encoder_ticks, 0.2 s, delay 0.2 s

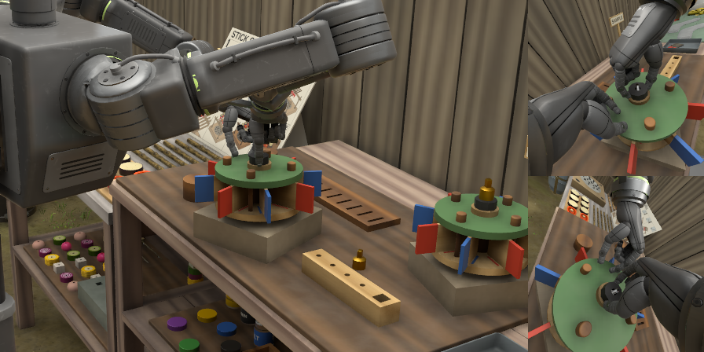R joints 113 36 -122 121 66 -38 53, 461 -41 168, 0 -1 -100, 70 71 -1, 16, tips 13 20 104, 14 60 105, 5 37 53, -8 34 48, -18 34 44. L joints 105 39 -120 109 103 -24 26, 475 20 157, -28 -32 -91, -74 67 0, 8, tips 13 -24 104, 13 -54 105, 5 -37 63, -8 -34 56, -18 -33 50. Torso joints 714. Base. Camera -557 -1137 705, 64 68 -36, 74 -68 3
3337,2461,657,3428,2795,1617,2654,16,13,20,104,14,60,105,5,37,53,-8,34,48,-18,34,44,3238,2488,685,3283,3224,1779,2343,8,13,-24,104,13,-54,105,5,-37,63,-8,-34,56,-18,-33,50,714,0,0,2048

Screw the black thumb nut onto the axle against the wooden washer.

3303,2354,722,3457,2692,1251,3224,1,17,49,92,18,29,92,5,38,52,-8,35,48,-18,35,43,3236,2487,683,3282,3223,1779,2343,9,13,-24,104,12,-55,105,5,-37,62,-8,-34,56,-18,-32,50,714,0,0,2048
